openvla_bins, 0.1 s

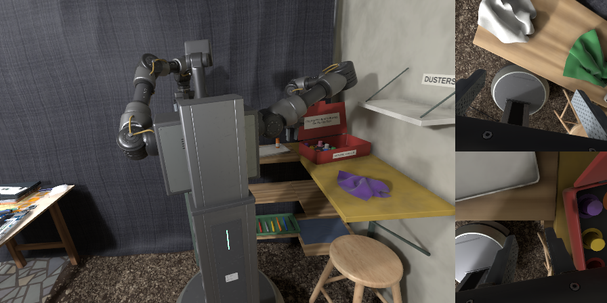R 359 -76 1314, 6 88 47, 97 -16 17, 35. L -228 -221 1346, 8 93 36, 97 -17 20, 110. Base. Camera 548, -8 -93 -36

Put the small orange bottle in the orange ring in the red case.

122 125 140 128 128 128 82 128 128 128 128 128 128 255 128 128 128
